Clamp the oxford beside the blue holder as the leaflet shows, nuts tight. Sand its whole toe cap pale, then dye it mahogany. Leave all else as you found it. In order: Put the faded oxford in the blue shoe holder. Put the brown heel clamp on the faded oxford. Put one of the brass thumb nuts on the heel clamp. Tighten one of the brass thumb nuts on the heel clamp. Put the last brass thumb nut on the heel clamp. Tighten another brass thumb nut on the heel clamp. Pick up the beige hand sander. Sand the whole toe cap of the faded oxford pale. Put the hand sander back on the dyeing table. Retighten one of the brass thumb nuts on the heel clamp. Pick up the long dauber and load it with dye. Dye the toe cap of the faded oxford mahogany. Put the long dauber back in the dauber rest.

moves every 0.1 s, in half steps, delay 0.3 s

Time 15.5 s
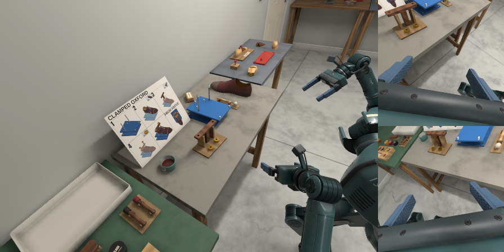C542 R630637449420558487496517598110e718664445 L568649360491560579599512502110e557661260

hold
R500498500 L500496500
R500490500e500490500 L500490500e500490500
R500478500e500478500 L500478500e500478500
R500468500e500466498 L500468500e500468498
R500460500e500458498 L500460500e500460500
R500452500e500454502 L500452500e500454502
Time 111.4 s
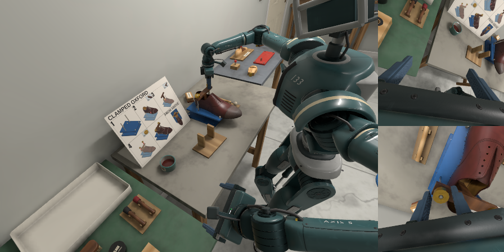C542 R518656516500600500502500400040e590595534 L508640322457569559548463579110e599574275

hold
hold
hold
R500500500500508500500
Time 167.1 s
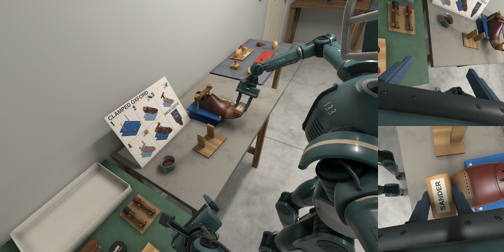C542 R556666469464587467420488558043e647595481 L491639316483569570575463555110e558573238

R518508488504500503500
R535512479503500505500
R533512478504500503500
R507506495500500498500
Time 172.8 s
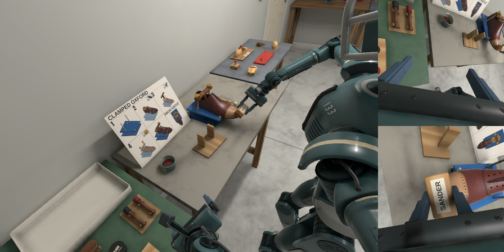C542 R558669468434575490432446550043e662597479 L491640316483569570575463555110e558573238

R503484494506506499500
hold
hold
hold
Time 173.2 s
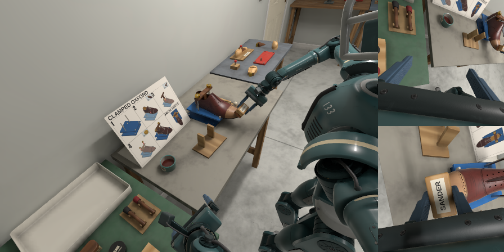C542 R558668468435576494432446550043e662597479 L491640317483569570575463555110e558573238

hold
Re505512497
Re511524495
Re509526495
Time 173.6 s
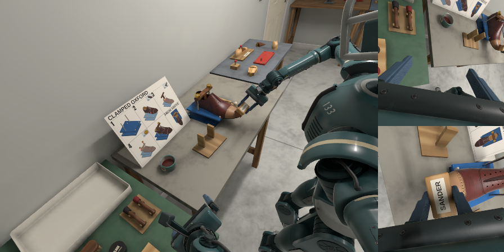C542 R558666468435576496433445550043e663597479 L491640317483569570575463555110e558573238

R500500500e509524495
Re507524495
Re509528493
hold
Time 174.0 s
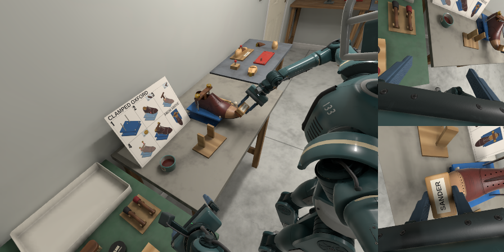C542 R558667468435576495433445550043e664600478 L491640317483569570575463555110e558573238

Re509526493
Re507528493
Re507526493
R498496500502500502500e505524493
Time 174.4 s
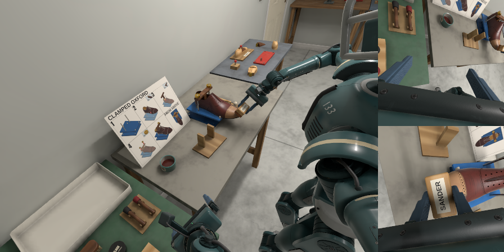C542 R558666468435576496433445550043e666607477 L491640317483569570575463555110e557573238

Re505530491
Re506534489
Re504532488
Re504536486
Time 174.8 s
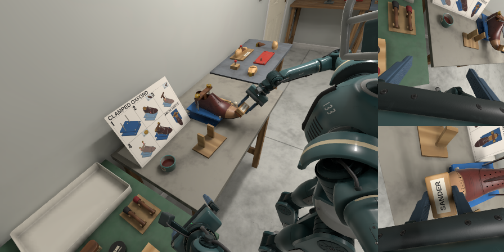C542 R558666468435576496433445550043e667611475 L491640317483569570575463555110e558573238

Re502538486
Re500540484
Re501546480
Re499552476
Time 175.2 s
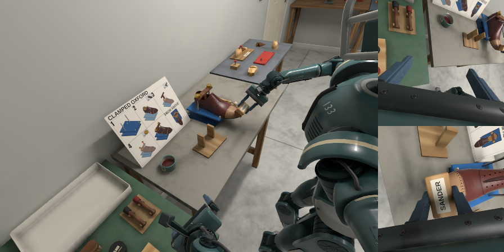C542 R558667467435576496433445550043e669621472 L491640317483569570575463555110e558573238

Re496558471
R498498502e491560466
R500498502500502500500e490552470
R500500502e494528483
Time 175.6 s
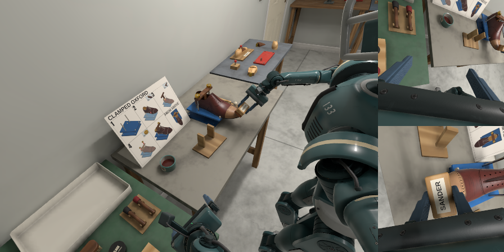C542 R558667467435576496433445550043e669628469 L491640317483569570575463555110e558573238

Re499506496
hold
hold
R500500500498500502500
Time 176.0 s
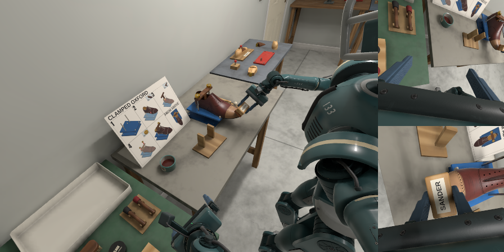C542 R558667468435576496433445550043e668639463 L491640317483569570575463555110e558573238

R505500505489498509500
R510500512480498515500
R510500514475500519500
R509500511475500521500
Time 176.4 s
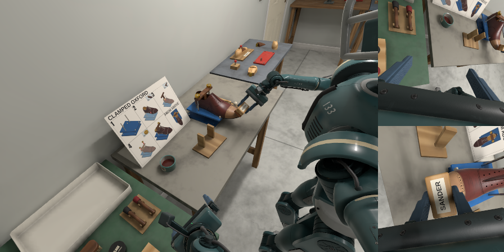C542 R558667468434575495434445551043e668638463 L491640317483569570575463555110e557573238

R507502509477500521500
R507504509477502521500
R503506508477502521500
R501508508477502521500
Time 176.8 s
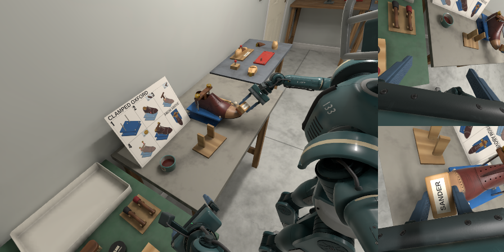C542 R560667470424562482441446561043e674638460 L491640317483569570575463555110e557573238

R497510506486500512500
R492508503495500503500
R486496510
R483488518
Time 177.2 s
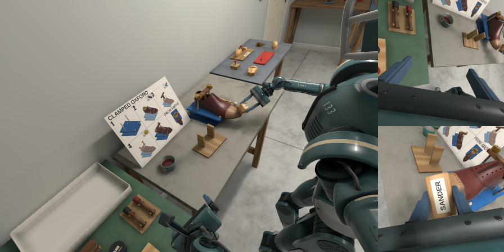C542 R561668472416546473450449570043e675643455 L491640317483569570575463555110e557573238

R494500503
R510514485
R518524472
R516520474
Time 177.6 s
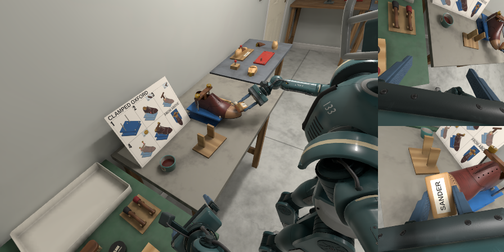C542 R559667474415546473450449570043e672644455 L491640317483569570575463555110e557573238

R501506492
R486492514
R478484525
R481486524
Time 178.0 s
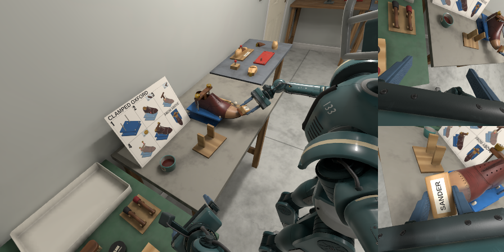C542 R562671470415546473451449570043e676645453 L491640316483569570575463555110e557573238

R493500505
R508514487
R518524472
R516522474
